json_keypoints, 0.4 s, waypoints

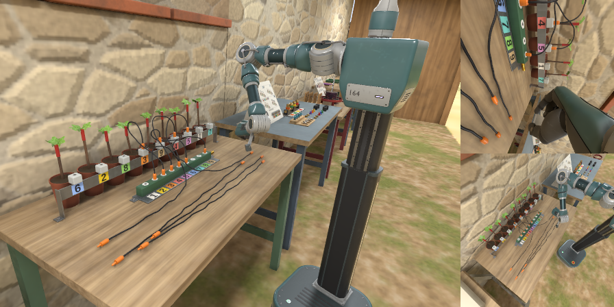R 79 -476 140, -77 -23 -60, 26 -96 3, 11, tips 15 29 124, 15 65 125, 6 43 74, -10 41 66, -22 39 60. Base. Camera 1054 316 558, -68 -63 -37, -69 72 6
{"arm": {"points": [170.6, -449.4, 212.1, 74.7, -461.7, 139.4, 82.7, -491.2, 140.3], "thumb": [14.9, 28.6, 124.2], "index": [15.0, 64.9, 124.9], "middle": [6.2, 43.5, 74.0], "ring": [-10.1, 40.6, 65.8], "little": [-21.6, 39.2, 59.9]}, "base": [0.0, 0.0, 0.000]}

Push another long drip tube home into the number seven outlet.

{"arm": {"points": [174.7, -470.5, 138.7, 78.2, -477.6, 66.0, 84.6, -507.7, 66.9], "thumb": [14.7, 28.2, 124.2], "index": [14.5, 65.6, 125.0], "middle": [5.7, 43.6, 73.3], "ring": [-10.2, 40.6, 65.9], "little": [-21.4, 39.2, 59.9]}}
